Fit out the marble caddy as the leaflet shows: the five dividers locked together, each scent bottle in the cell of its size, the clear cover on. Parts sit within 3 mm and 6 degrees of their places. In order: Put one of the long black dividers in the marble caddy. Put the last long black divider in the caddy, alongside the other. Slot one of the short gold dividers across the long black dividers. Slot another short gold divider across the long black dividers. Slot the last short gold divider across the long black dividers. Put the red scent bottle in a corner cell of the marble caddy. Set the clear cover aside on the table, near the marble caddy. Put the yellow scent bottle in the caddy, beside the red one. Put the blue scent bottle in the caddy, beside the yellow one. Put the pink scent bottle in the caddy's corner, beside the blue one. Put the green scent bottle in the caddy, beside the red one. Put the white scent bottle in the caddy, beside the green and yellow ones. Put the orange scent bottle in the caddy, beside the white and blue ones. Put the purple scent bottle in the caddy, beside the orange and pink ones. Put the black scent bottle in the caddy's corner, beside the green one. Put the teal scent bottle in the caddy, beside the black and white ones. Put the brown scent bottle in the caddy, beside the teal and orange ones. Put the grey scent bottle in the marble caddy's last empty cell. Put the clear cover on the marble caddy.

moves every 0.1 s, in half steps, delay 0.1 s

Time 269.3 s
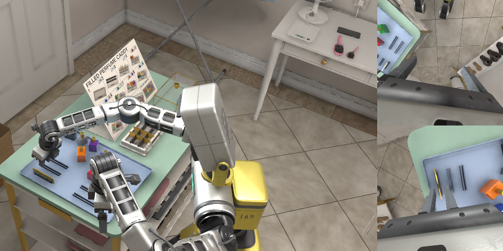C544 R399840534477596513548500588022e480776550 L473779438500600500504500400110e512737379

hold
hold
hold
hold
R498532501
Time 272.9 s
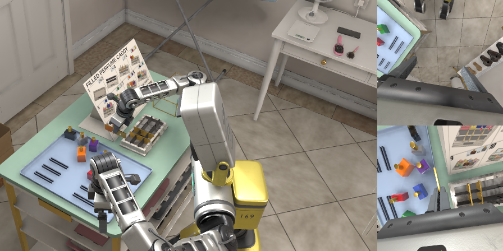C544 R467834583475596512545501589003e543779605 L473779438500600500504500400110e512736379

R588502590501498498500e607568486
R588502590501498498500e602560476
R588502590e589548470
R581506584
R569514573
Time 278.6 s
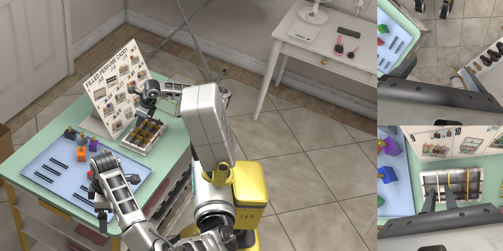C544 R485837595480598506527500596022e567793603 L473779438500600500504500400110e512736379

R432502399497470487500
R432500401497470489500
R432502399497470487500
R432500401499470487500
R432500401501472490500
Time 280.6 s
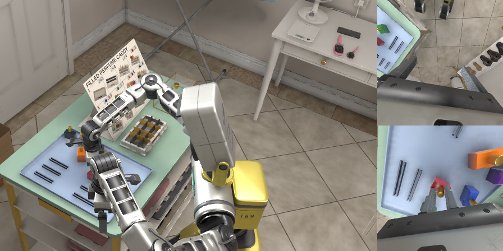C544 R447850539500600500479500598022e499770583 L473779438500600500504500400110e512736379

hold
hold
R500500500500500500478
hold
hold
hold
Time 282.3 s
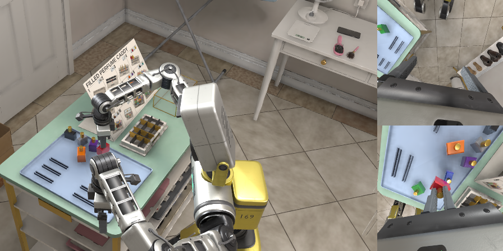C544 R456826555500600500475500597015e517765595 L473779438500600500504500400110e512737379

R566502607502490499500
R565502605502492501500
R559504597500494500500
R548512583501496498500
R532534556
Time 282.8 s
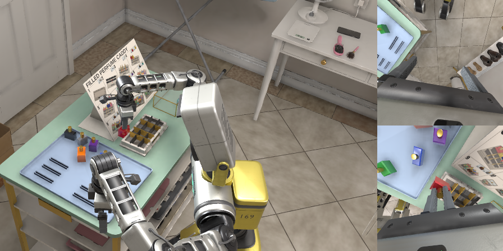C544 R474827584499600499468500595015e543779605 L473779438500600500504500400110e512737379

R518554532
R507550514
R501536504
R500518500
hold
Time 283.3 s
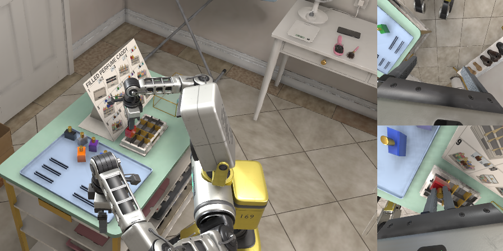C544 R479838592500600500467500594015e549783606 L473779438500600500504500400110e512737379

R501500498
hold
hold
hold
R498500499
R498504499
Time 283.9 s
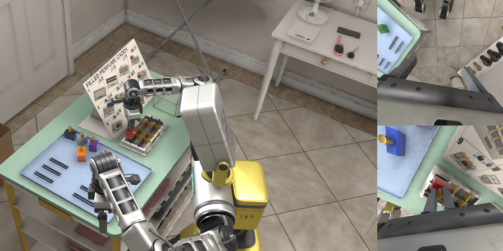C544 R479838592500600500467500594015e550783606 L473779438500600500504500400110e512737379

R499506498
R501508498
R500510500
R500512500
R500512500
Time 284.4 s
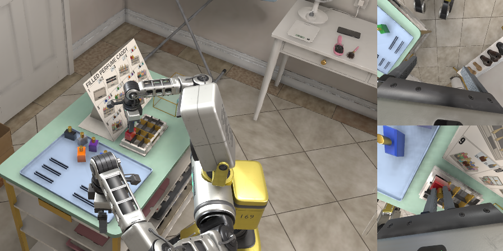C544 R478841592500600500467500594015e549783606 L473779438500600500504500400110e512737379

R500510500
R500510500
R500510500
R500510500
R500510500
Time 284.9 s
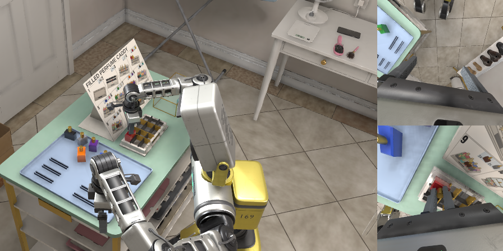C544 R478844592500600500467500594015e549783606 L473779438500600500504500400110e512737379

R500512500
R500512500
R500510500
R500510500
R500508500
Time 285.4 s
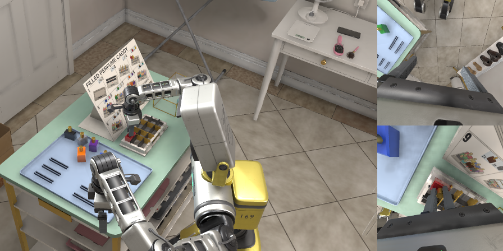C544 R478847592500600500467500594015e549783606 L473779438500600500504500400110e512737379

hold
hold
R500502500500500500510
R500502500500500500508
hold
hold
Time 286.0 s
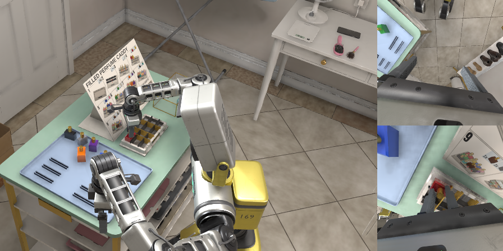C544 R478848592500600500467500594023e548783606 L473779438500600500504500400110e512737379

R500492500
R500462500
R502430501
R506414508500502500500
R513416522500508500500
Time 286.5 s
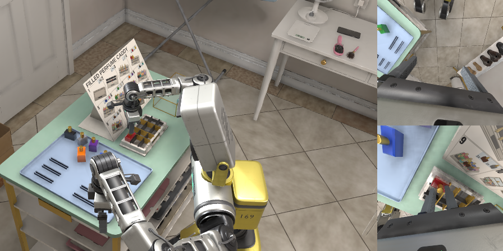C544 R479840592500600500467500594023e549783606 L473779438500600500504500400110e512737379

R528442549499516502500e532520498
R544470574499524502500e547536496
R555490594499536504500
R561498605498544506500
R563502610501548504500e555514490
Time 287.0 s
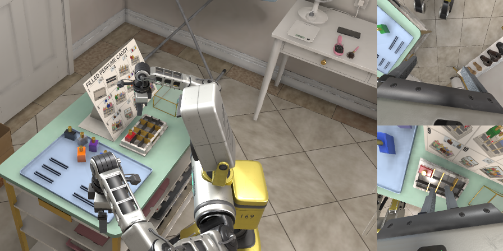C544 R488826607497600499486500599023e559789605 L473779438500600500504500400110e512736379

R563502610503550505500e548494492
R563500610503550505500e539496492
R565498611502548507500e524504494
R563500612503548505500e514502495
R563500612505548505500e504496499
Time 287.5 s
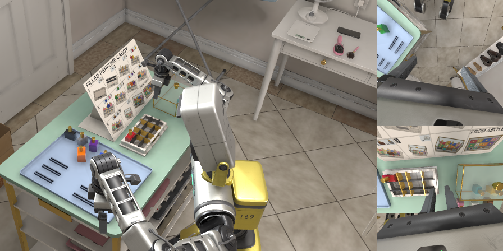C544 R505826637492600502531501595023e570791602 L473779438500600500504500400110e512737379

R563500612505546505500e493494502
R563502610505540503500e479490507
R554504600506528502500
R545506580504516501500
R529512553
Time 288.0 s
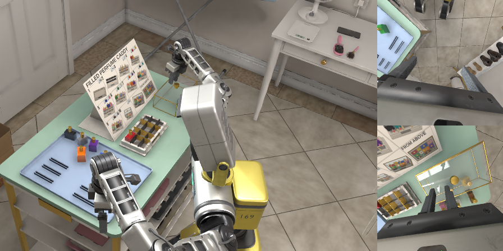C544 R523827667489599508565501576023e567789604 L473779438500600500504500400110e512737379

R513514528
R503508513
R499502504502500499500
hold
hold
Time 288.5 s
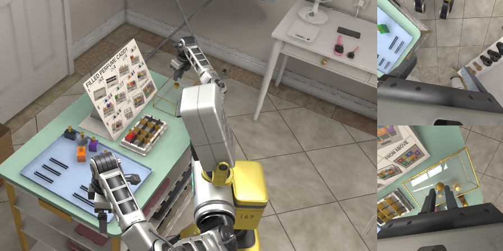C544 R527829674489599509567500574023e563786605 L473779438500600500504500400110e512737379

R500526500500500500517
R498552499
R498554501
R500542500
R500524500
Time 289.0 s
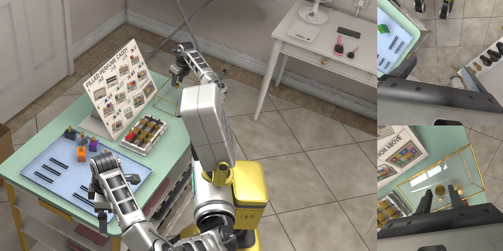C544 R527839674490599509567500574040e564788604 L473779438500600500504500400110e512737379

hold
hold
hold
R500500500500500500460
hold
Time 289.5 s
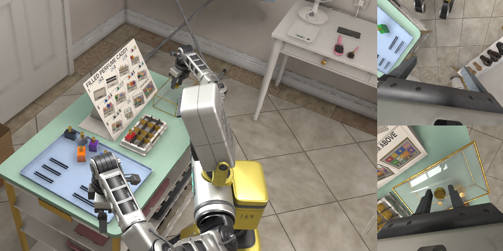C544 R526840674490599509567500574039e564788604 L473779438500600500504500400110e512737379

R502500501
hold
R502498499
R502492499e503508497
R505480497
R501460498
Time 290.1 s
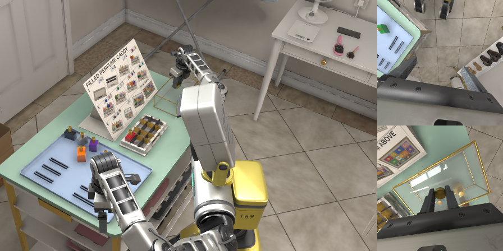C544 R527840674490599509567500574025e564789604 L473779438500600500504500400110e512737379

R501442498
R497420495
R498410485
R498426462
R498452437e544520489
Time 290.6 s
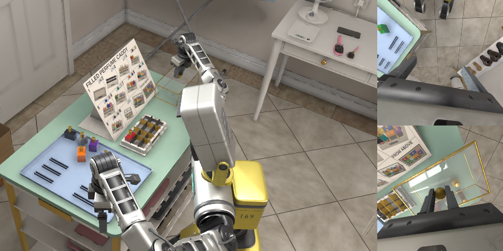C544 R527820670490599509567500574025e566786604 L473779438500600500504500400110e512737379

R499478413e570522479
R496492393500498500500e589502470
R497498381e592478465
R496498377498498501500e583466462
R497500375e565472466
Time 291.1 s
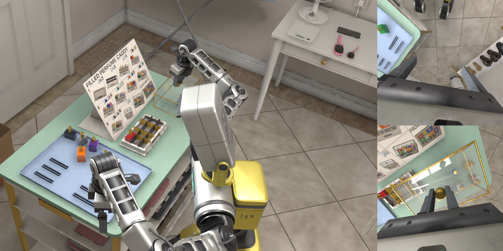C544 R526817642490599511566499575025e588784596 L473779438500600500504500400110e512736379

R495500374496498499500e547494471
R495500374e538510475
R495500374498498501500e531510477
R496500377498498501500e524506482
R495500381e513508489
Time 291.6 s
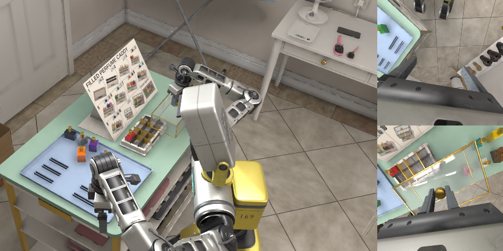C544 R525817608490599510565499576025e598785589 L473779438500600500504500400110e512737379

R497516398498498499500
R499536421
R498558452
R498572477e511510489
R500560492e509514490
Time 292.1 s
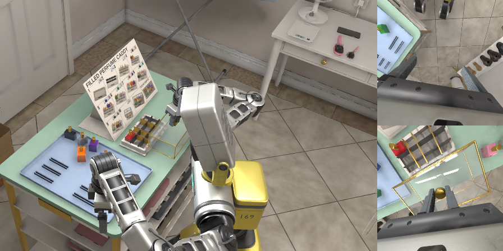C544 R524829590490599509565499576025e601786587 L473779438500600500504500400110e512737379

R501538498e506508493
R501518498e505498497
Re500498500
hold
hold
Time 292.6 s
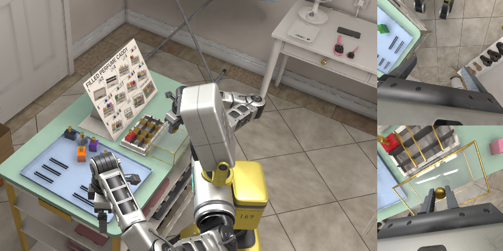C544 R524834590490599509565500576025e602787586 L473779438500600500504500400110e512737379

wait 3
R500500500
R498504499
R498508499
R500510500
R500510500
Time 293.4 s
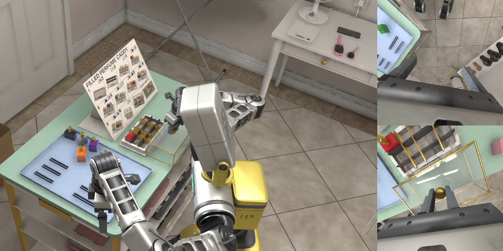C544 R524836590490599509565500576025e602787586 L473779438500600500504500400110e512737379

R500508500
R500508500
R500508500
R500508500
R500508500
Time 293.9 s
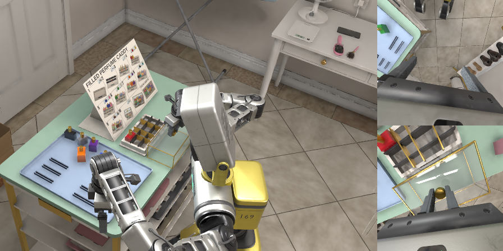C544 R524839590490599509565500576025e602787586 L473779438500600500504500400110e512737379

R501506498
R501502498
R500500500
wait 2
R500502500500500500515
hold
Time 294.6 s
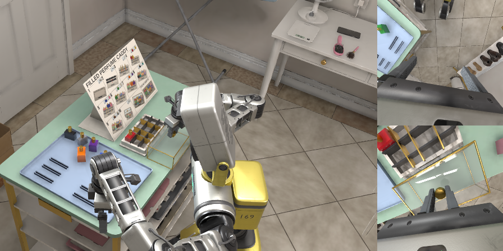C544 R524841590490599509565500576025e602787586 L473779438500600500504500400110e512737379

hold
hold
R499484502
R501454504e498500501
R504438518e498502501
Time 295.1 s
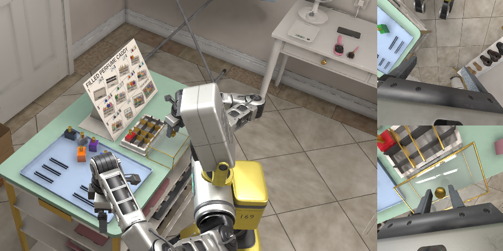C544 R524838590490599509565500576040e602786586 L473779438500600500504500400110e512737379

R509442542500504500500
R514460572500510500500
R518482600500522500500e502498501
R524496618500534500500e492500506
R524500625500542500500e484496514
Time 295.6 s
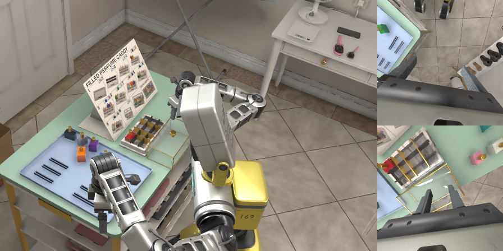C544 R528827608490599510573501568040e602786586 L473779438500600500504500400110e512737379

R524502625502546499500e476494520
R526500627502548499500e470490525
R526500627502550501500e463488529
R524500627502550501500e454492533
R524500625502548499500e445492535
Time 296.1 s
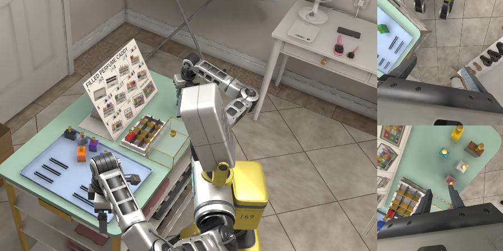C544 R535827646496599512597501525040e592784594 L473779438500600500504500400110e512737379

R525502621502548499500e434492538
R523504614502544499500
R518510600502536499500
R516520585502528499500
R510540561502518499500
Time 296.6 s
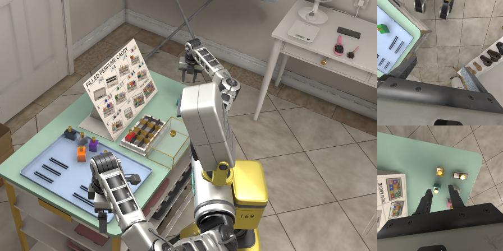C544 R541829673501599512600500491040e576781601 L473779438500600500504500400110e512736379

R507558537502510499500
R504552518
R500534506
R499516502
R500506500502500501500
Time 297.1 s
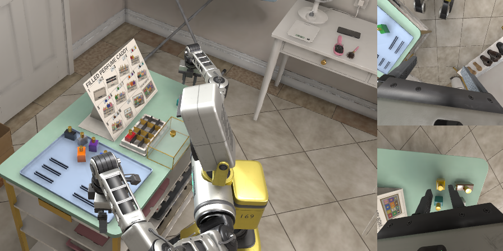C544 R542840680502599513599500484040e565783604 L473779438500600500504500400110e512736379

hold
hold
R498522499500498500483
R498544499
R498548501500498500500
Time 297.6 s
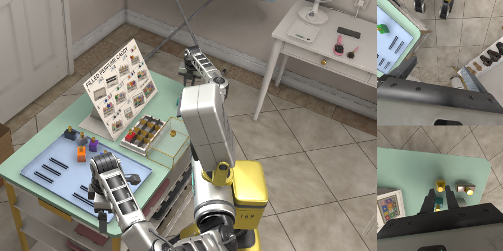C544 R542845679502599514599500485023e565784604 L473779438500600500504500400110e512736379

R500536500e494518500
R500520500
hold
hold
hold
R500500500500500500477
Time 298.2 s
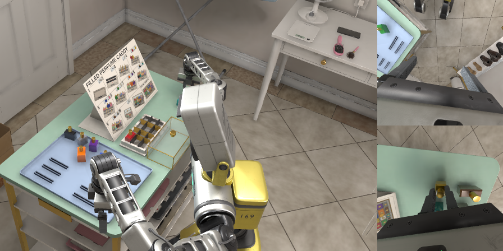C544 R542851679502599514599500486023e564786604 L473779438500600500504500400110e512736379

hold
hold
hold
R500484500
R500458500
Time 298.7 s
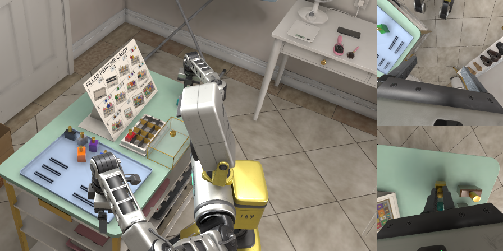C544 R542849680502599514599500486015e565786604 L473779438500600500504500400110e512736379

R501428498
R499402498500496500500
R491402489500486500500
R475420470500468500500e526488495
R461448452500446500500e540500490
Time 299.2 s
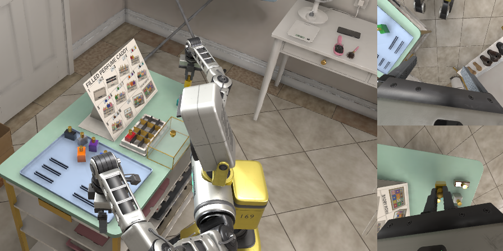C544 R540828678501599514600500494015e568780604 L473779438500600500504500400110e512736379

R451476437500426500500e545506487
R444494431498412499500e537508487
R444500431498406499500e528508489
R446502432498406499500e519506493
R447502430498406501500e512508495
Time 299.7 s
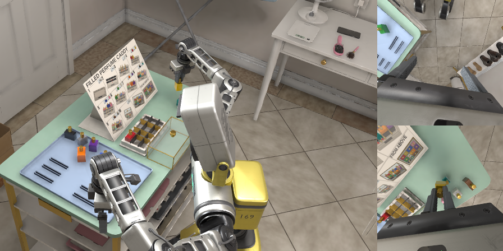C544 R527823661492599512577499564015e578781601 L473779438500600500504500400110e512737379

R447502430498406501500e507506496
R448502430498408499500e498502501
R448502430498408499500e491500504
R448500430499408502500e486506505
R450498433499408502500e481500507
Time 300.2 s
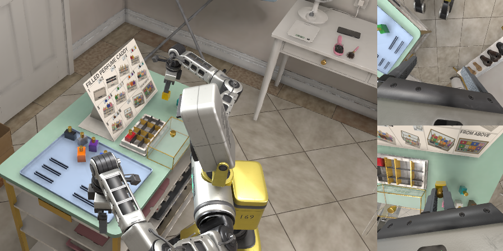C544 R511824640486599499491500600015e578783601 L473779438500600500504500400110e512736379

R450500433500408500500e473500509
R452502431498408499500
R452498433498408499500
R451500429500408500500
R444500423500410500500
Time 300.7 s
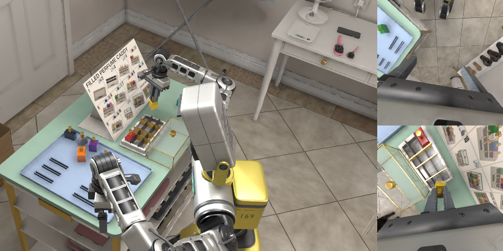C544 R499824623492599489423500563015e571782603 L473779438500600500504500400110e512736379

R441504420500426500500
R439510419500450500500e447500506
R450530433498474501500e456504503
R470556459
R486564482500500500500
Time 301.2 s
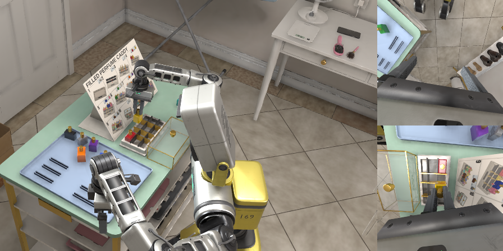C544 R484831602498599486402500518015e557781605 L473779438500600500504500400110e512737379

R495550495
R498530499
hold
R502502501
hold
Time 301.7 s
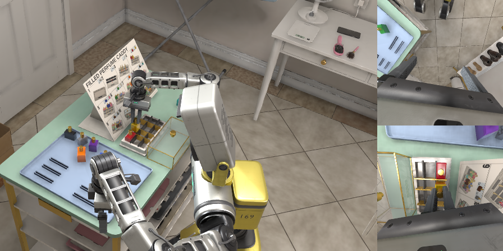C544 R483838601498599487402500518015e556780606 L473779438500600500504500400110e512737379

hold
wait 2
R500502500501500502500
R500506500
R502510501
R499512502
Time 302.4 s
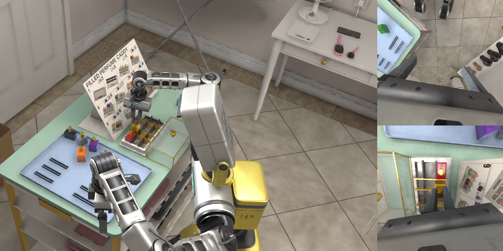C544 R483839601497599487402499518015e557780605 L473779438500600500504500400110e512737379

R500512500
R500510500
R500510500
R500510500
R500512500
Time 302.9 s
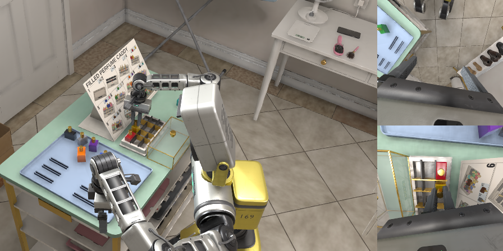C544 R483842601497599487402499518015e557780605 L473779438500600500504500400110e512737379

R500512500
R500510500
R500510500
R500510500
R500510500
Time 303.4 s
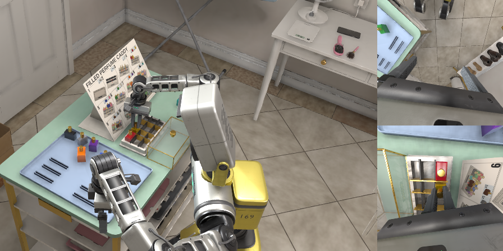C544 R483845601497599487402499518015e557780606 L473779438500600500504500400110e512737379

R500512500
R500510500
hold
hold
R500502500500500500510
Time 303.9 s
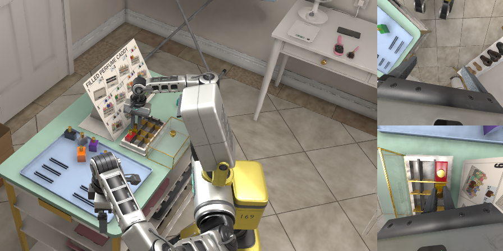C544 R483847601497599487402499518015e556780606 L473779438500600500504500400110e512737379

R500502500500500500508
hold
hold
R500482500
R498452499
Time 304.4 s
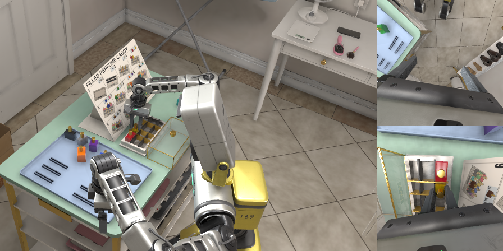C544 R483847601497599487402499518023e556780606 L473779438500600500504500400110e512737379

R493436488
R483438471500498500500
R466456449502490499500
R451478429507478498500
R442494414509466498500
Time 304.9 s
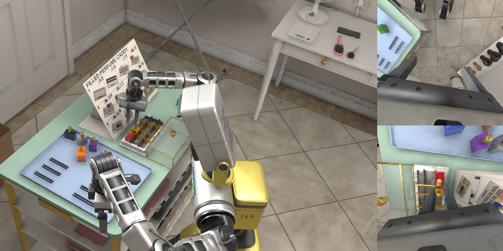C544 R478833593498599488401499513023e553780606 L473779438500600500504500400110e512737379

R438500407511460499500
R437502404510458501500
R437502404510460501500e402490473 Le500500500
R444508416508466502500
R457522439506478502500
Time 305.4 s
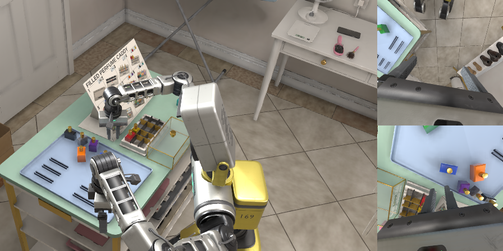C544 R459833566500600499404500473023e523778600 L473779438500600500504500400110e512737379

R475534462502490501500
R488532482
R496520493
R499508498
R500502500
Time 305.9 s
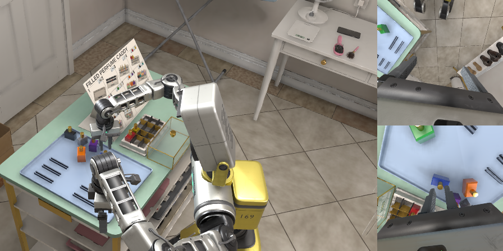C544 R456840560500600500405500469023e517780597 L473779438500600500504500400110e512737379

hold
hold
R499522502
R499544502
R499548502
R500538500
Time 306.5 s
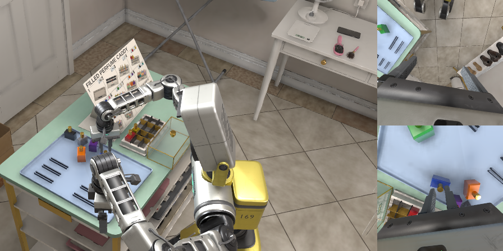C544 R456845560500600500405500469023e517781597 L473779438500600500504500400110e512737379

R500522500
hold
hold
hold
R500498500500500500477
hold
